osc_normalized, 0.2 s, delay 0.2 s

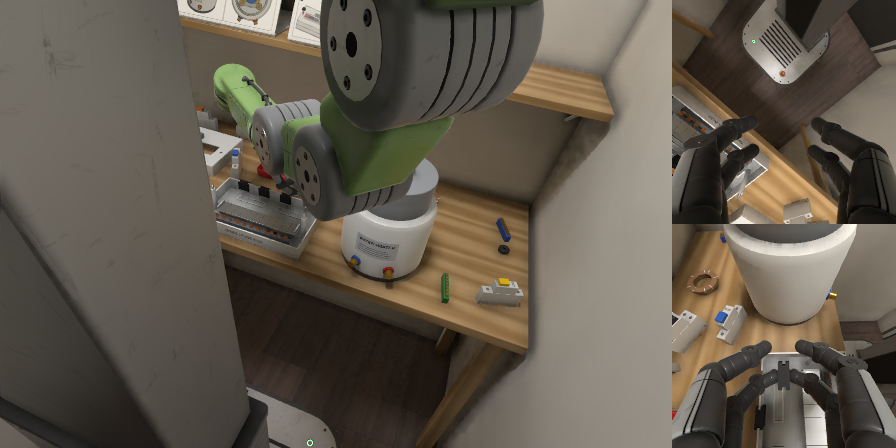R 433 36 899, 1 -64 -76, -100 -1 -1, 25, tips 19 -21 146, 18 20 147, -18 11 145, -18 -12 145. L 187 191 919, 1 0 -100, -71 71 -1, 58, tips 18 37 146, 18 -37 147, -18 -37 146, -18 37 147. Base. Camera -218 -233 1442, 70 20 -68, 35 -93 8

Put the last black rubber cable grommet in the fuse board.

[0.024, 0.002, -0.012, -0.001, 0.007, 0.000, 0.59, 0.000, 0.000, 0.000, 0.000, 0.000, 0.000, 0.000, 0.000, 0.000, 0.000, 0.000, 0.000, 0.023, 0.002, -0.003, 0.000, 0.007, 0.000, 0.08, 0.000, 0.000, 0.000, 0.000, 0.000, 0.000, 0.000, 0.000, 0.000, 0.000, 0.000, 0.000, 0.057, 0.000, 0.000]
